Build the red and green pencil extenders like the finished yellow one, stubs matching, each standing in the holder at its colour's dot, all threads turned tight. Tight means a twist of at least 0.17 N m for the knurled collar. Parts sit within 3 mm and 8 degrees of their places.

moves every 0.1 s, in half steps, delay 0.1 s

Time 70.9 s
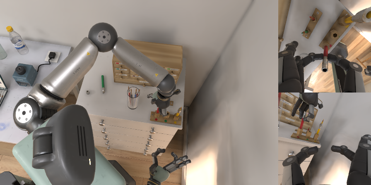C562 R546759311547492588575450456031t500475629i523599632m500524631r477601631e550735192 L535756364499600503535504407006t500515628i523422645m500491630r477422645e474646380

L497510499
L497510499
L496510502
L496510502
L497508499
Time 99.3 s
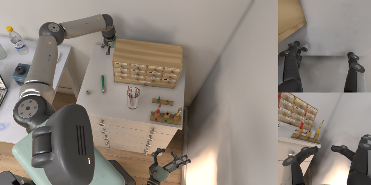C562 R546759311547492588575450456031t500475629i523599632m500524631r477601631e550735192 L475775472509597522404502528126t500576645i523426647m500426647r477426646e417677410

L499500498
hold
hold
L497498497
L495498498
L492496501
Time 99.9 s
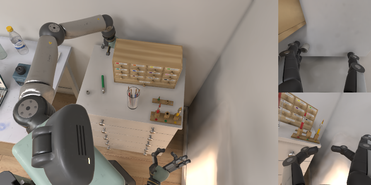C562 R546759311547492588575450456031t500475629i523599632m500524631r477601631e550735192 L475776472509597522404502528126t500576645i523426647m500426647r477426646e417677410

L492496501
L491498499
L490498498e498492501
L490498498
L490498496
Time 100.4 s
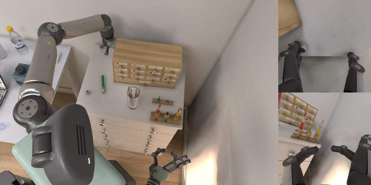C562 R546759311547492588575450456031t500475629i523599632m500524631r477601631e550734193 L472776473509597522404502528126t500576645i523426647m500426647r477426646e416676410

L484500494
L483496496
L479498496
L476498495
L474498494
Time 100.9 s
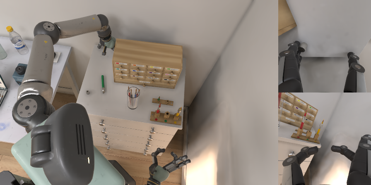C562 R546759311547492588575450456031t500475629i523599632m500524631r477601631e549734193 L468776472509597522404502528126t500576645i523426647m500426647r477426646e412676410

L474496494
L473498492
L471498493
L469498494
L469498494
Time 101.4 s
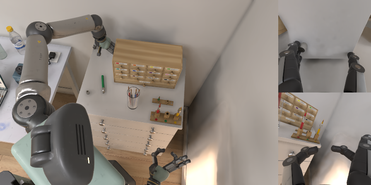C562 R546759311547492588575450456031t500475629i523599632m500524631r477601631e549734193 L461776471509597522404503528126t500576645i523426647m500426647r477426646e404675409

L471498493
L471498493
L471498493
L474496494
L476496495
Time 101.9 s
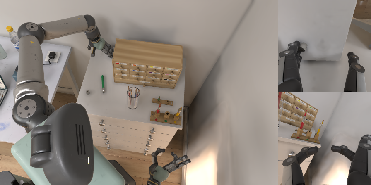C562 R546759311547492588575450456031t500475629i523599632m500524631r477601631e549734193 L453776469509597522404503528126t500576645i523426647m500426647r477426646e397676407

L478498494
L481498495
L483498496
L490498496
L496498495
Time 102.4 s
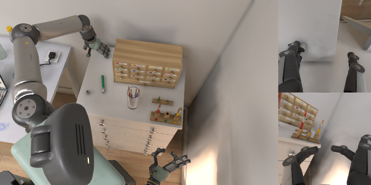C562 R546759311547492588575450456031t500475629i523599632m500524631r477601631e550734193 L447776469509597522404503528126t500576645i523426647m500426647r477426646e392676406

L498496496
L502492499
L504486498
L504478498
L503468497498500501500
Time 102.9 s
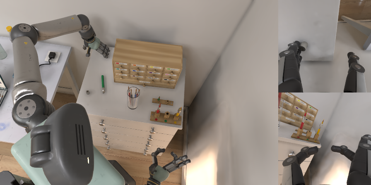C562 R546759311547492588575450456031t500475629i523599632m500524631r477601631e550734193 L447775469509597522404503528126t500576645i523426647m500426647r477426646e391675406

L505460496498504501500
L513464495498518505500
L518470492496532510500
L523478488495542513500e541478509
L524486485492548512500e545480509
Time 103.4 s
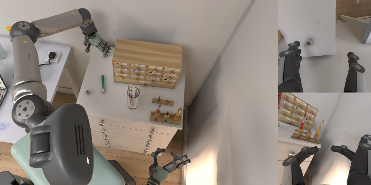C562 R546759311547492588575450456031t500475629i523599632m500524631r477601631e549734193 L450766468508598519409500540126t500576645i523426647m500426647r477426646e393672406

L525488487492552512500e547484508
L526492485492554512500e550494509
L524496485491554510500e547502508
L524498485491552508500
L522498486491546508500
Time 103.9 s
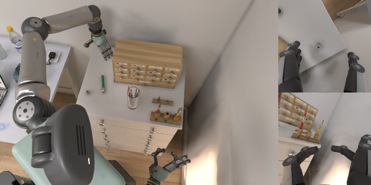C562 R546759311547492588575450456031t500475629i523599632m500524631r477601631e550734192 L456764464504600508439496579126t500576645i523426647m500426647r477426646e405669408

L517498489492538506500
L513498490494530502500
L508498492496522502500
L505498496498514501500
L503498497498506501500
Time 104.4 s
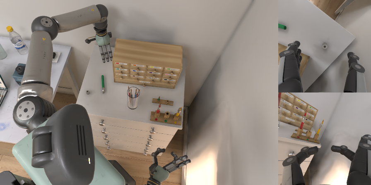C562 R546759311547492588575450456031t500475629i523599632m500524631r477601631e550734192 L461765462501600501469500595126t500576645i523426647m500426647r477426646e414668409

L501498497
hold
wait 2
Li500495498r500496498
Li500486493r500488494
Li500482491r500480490
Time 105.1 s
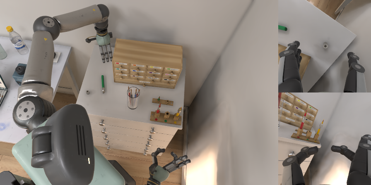C562 R546759311547492588575450456031t500475629i523599632m500524631r477601631e550734192 L461765462500600500472500596126t500575645i523424646m500426647r477424645e415668409

Li500479487r500481489
Li500484488r500487491
Li500490491r500494495
Li500496497r500494495
Li500495496r500494495
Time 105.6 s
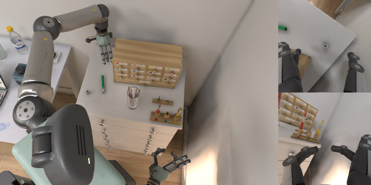C562 R546759311547492588575450456031t500475629i523599632m500524631r477601631e550734192 L461765462500600500472500596126t500576645i523402633m500426647r477405636e415668409

Lt500498500m500502500r500493494
Lt500494500m500505500
L497498497t500491500m500508500
L495496498503500501500t500490500m500510500
L494496496t500489500m500510500
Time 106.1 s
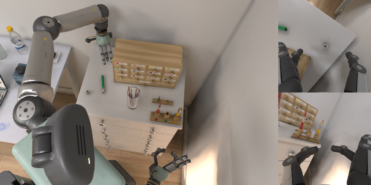C562 R546759311547492588575450456031t500475629i523599632m500524631r477601631e550734192 L461765462500600500472500596118t500569645i523399630m500433647r477399631e415668409

L496500495t500491500m500510500
L497504497t500493500m500510500
L499506498t500494500m500510500
L499506498t500494499m500510499
L499504498t500493499m500510498
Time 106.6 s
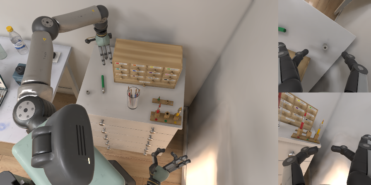C562 R546759311547492588575450456031t500475629i523599632m500524631r477601631e550734192 L460766461500600501472499596091t500557646i523399630m500448647r477399631e414668409

L499504498t500493500m500511494
L499506498t500492500m500511490
L499506498t500492498m500511486
L498504496t500491495m500510489
L498504496t500491492m500510494
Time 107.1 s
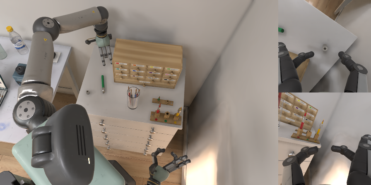C562 R546759311547492588575450456031t500475629i523599632m500524631r477601631e550734192 L460768461500600501472499596063t500547644i523399630m500466635r477399631e414669409

L499506498t500491490m500509498
L499506498t500491487m500503499
L501504497t500490491m500504500
L499504498t500492495m500502500
L499504498t500493498
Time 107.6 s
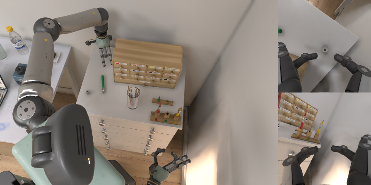C562 R546759311547492588575450456031t500475629i523599632m500524631r477601631e550734192 L460770461500600501472499596039t500532629i523399630m500475631r477399631e414670409

L499504498t500497501
L499506498t500501501i500500499m500504498r500499499
L498506496t500497501i500499499m500500499r500498498
L498504496t500497500i500498498m500499500
L499504498i500497497m500498501r500497497
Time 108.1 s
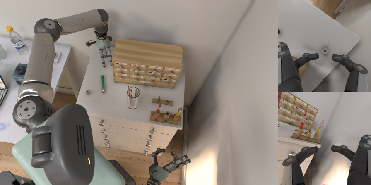C562 R546759311547492588575450456031t500475629i523599632m500524631r477601631e550734192 L460772461500600501472499596032t500528629i523400632m500478630r477400631e414671409

L499504498i500496497
L501502497e503510501
L499500498e503512501
L497500499i500499499
L499500498
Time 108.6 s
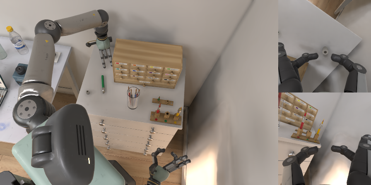C562 R546759311547492588575450456031t500475629i523599632m500524631r477601631e550734192 L460773461500600501472499596031t500525629i523397629m500477631r477400631e414673410

hold
hold
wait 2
L499500498
L499502498
L499506498498500501500
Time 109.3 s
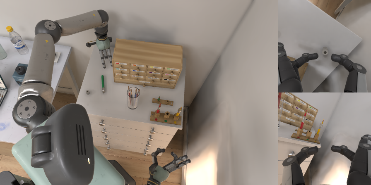C562 R546759311547492588575450456031t500475629i523599632m500524631r477601631e550734193 L460773461500600501472499596031t500525629i523397629m500477631r477400631e414673410

L499508498
L498508496
L499508498
L499508498
L499508498
